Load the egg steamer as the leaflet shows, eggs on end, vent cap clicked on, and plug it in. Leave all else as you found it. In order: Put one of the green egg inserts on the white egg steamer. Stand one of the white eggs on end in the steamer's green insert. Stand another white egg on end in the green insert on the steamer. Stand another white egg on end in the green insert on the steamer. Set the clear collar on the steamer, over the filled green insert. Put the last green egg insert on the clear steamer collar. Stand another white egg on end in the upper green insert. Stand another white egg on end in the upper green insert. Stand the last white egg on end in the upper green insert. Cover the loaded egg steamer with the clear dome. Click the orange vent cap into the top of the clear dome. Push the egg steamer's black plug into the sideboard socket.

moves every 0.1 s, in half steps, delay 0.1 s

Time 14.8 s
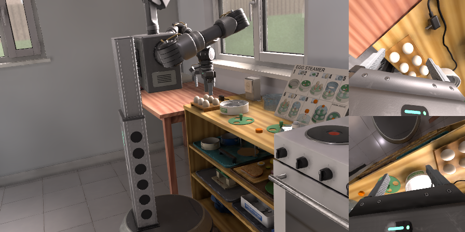C516 R543605712500600500490500600090e577509672 L543612793500600500588500453110e509518838

R559530454500538500460 L501534490500502500500
R556530453500538500463 L500516496500502500460
R557530455500538500500 L499504498500500500473
R556530453500540500500
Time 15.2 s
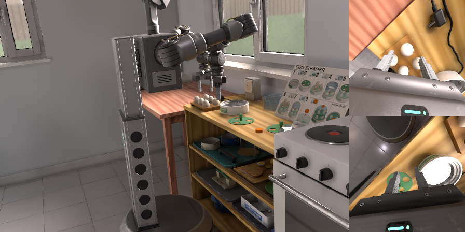C516 R555612703500600500518500598033e584515658 L543618791499600500588501452060e513523837

R559530454499540498500
R557530455499538498500
R557530455500538500500
R557530455500538500500
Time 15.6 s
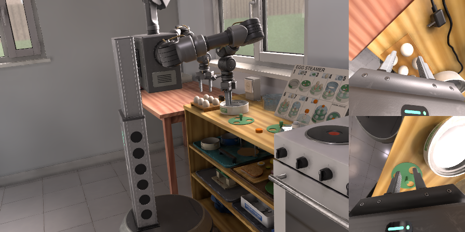C516 R567618693500600500546500589032e588521645 L543618791500600500588500452055e513523837

R557530455500538500500e505518446
R548524463499532498500
R535518472499524498500
R519508484
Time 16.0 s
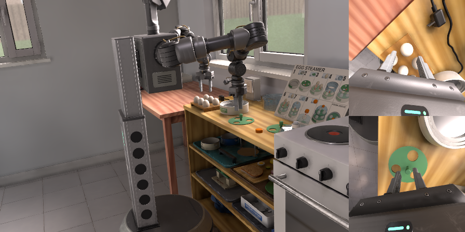C516 R578624684500600500567501574032e590526633 L543618791500600500588500452055e513524837

R506502494502504499500
hold
R498500501500500500500
R498502501 L500502500
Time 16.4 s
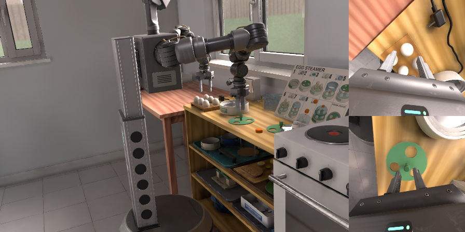C516 R580625683500600500570500572032e590527630 L543618791500600500588500452055e513523837

R500510500 L499514498
R500522500 L499530498500502500500
R501536502 L500548500e509530499
R501544502 L500560500e512534497
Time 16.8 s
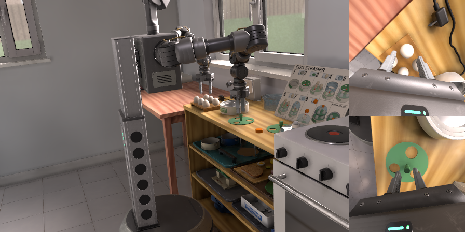C516 R580628683500600500569500572032e590528631 L543622791500600500587500452055e513526837

R500538500 L498552501
R500526500 L500534500
L499514498
R497502499
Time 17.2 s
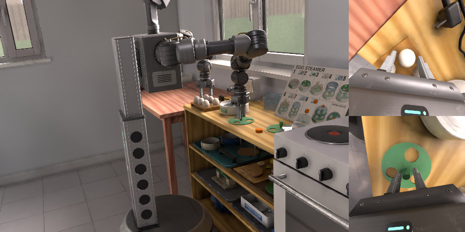C516 R580635683500600500569500572032e591534632 L543632791499600500587501451055e515532836

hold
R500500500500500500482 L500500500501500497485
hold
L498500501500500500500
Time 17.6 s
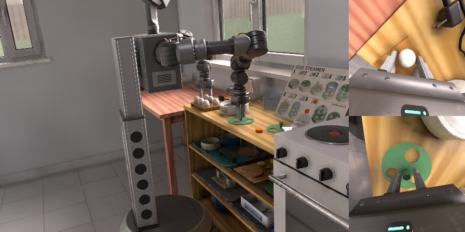C516 R580635683500600500569500572026e591535632 L543632791501600500587500451047e515532836

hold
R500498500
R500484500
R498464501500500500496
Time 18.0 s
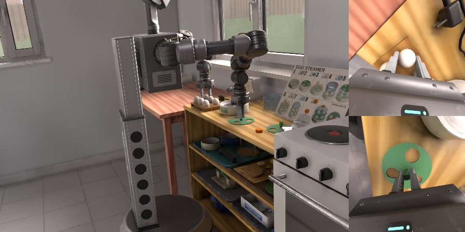C516 R580635683500600500569500572017e591534632 L543632791500600500587500451042e515533836

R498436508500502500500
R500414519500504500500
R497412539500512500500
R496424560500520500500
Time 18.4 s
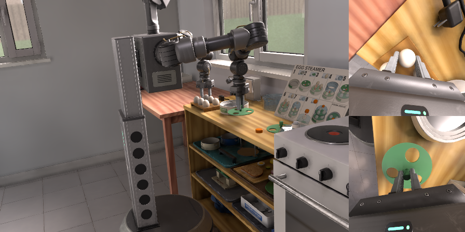C516 R580620686500600500571500570018e590526632 L543632791500600500587500451042e515533836

R498452583498524501500
R495478598498524501500
R494500604500524500500
R494512604502524499500
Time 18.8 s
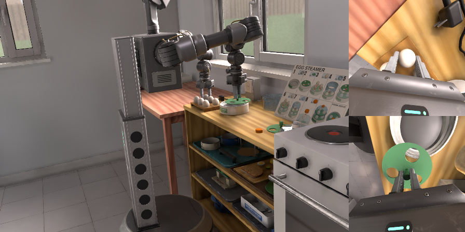C516 R579612704499600499582501557016e588519646 L543632791500600500587500451042e515532836

R496518600502524499500
R496518595502522499500
R497514574501516497500
R498508548501512497500
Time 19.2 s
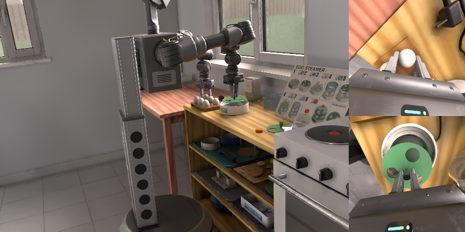C516 R578615724499600500591501542016e583524666 L543632791500600500587500451042e515532836

R499504522 L500500500
R501502506
hold
hold
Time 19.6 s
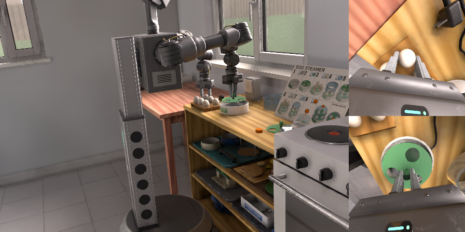C516 R578616729500600500592500539016e581525672 L543632791500600500587500451042e515532836

R501510497
R501524497
R502532499
R500534500
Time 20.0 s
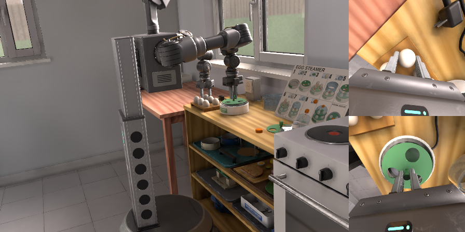C516 R578620729500600500592500539016e581527672 L543632791500600500587500451042e515533836

R500528500
R500518500
hold
R499504498500502500500
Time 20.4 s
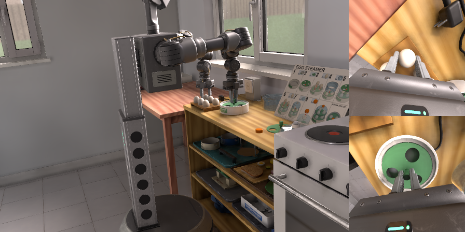C516 R578624729500600500592500539016e581531673 L543632791500600500587500451042e515532836

hold
hold
R500500500500500500500
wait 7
R500500500500500500516
hold
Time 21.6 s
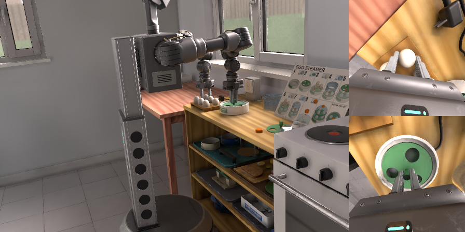C516 R578624729500600500592500538016e581531673 L543632791500600500587500451042e515533836

hold
hold
R500496500 L500496500
R501482497 L502482499
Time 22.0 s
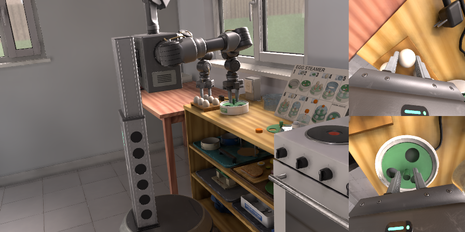C516 R578625729500600500592500538032e581531673 L543632791500600500587500451042e515532836

R504466491 L504462495500498500500
R512448470500504500500e506442471 L512436481500496500500
R522440447500506500500e512430449 L524422462500492500500
R535454421500510500500e521452425 L540432442500488500500
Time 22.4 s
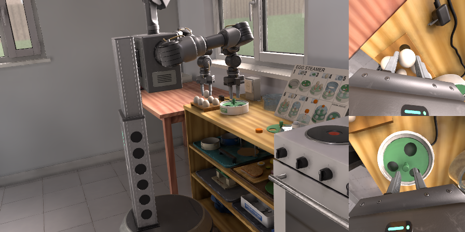C516 R579618726500600500593500538032e582525670 L544625790500600500588500453042e515528835

R542480406500510500500e526480410 L553452425501486502500
R547502403500510500500e525500409 L561474418501484502500
R545512404498512501500e522510408 L564488416500484500500
R542516406498512501500e517510411 L560500416500484500500
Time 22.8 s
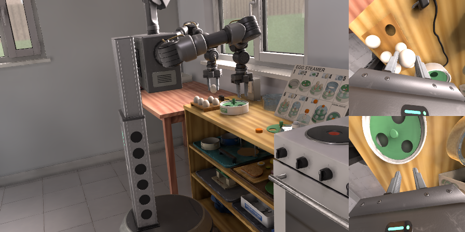C516 R588612708500600500595500531032e587518652 L554614775500600501592500462042e528519824

R541516404500512500500e511506412 L560506416500484500500
R543516403500510500500 L560508413499484498500
R544518402500510500500 L560508413499484498500
R544518405500512500500 L561508415499484498500
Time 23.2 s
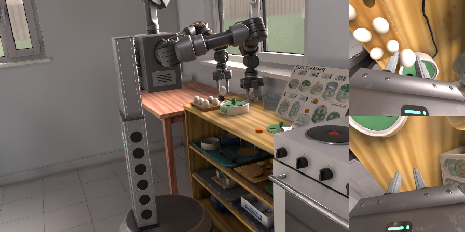C516 R598616685500600500598500522032e589520633 L569615755500600500597500475042e542521806

R544516405500512500500 L556508423500486500500
R542514406500510500500 L543506442500488500500
R542516406500510500500 L525504464499492498500
R541516404497512499500 L511502484
